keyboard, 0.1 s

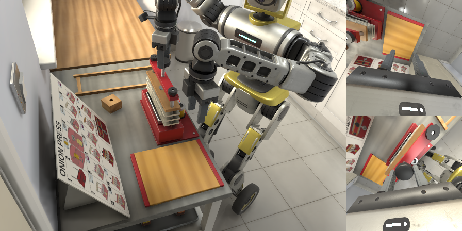R 0 524 851, 0 100 0, 32 0 95, 47. L 99 530 598, 1 100 0, 39 0 -92, 48. Base. Camera 801, 4 67 74, 100 -6 0

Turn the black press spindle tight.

R> f1 e11 x5
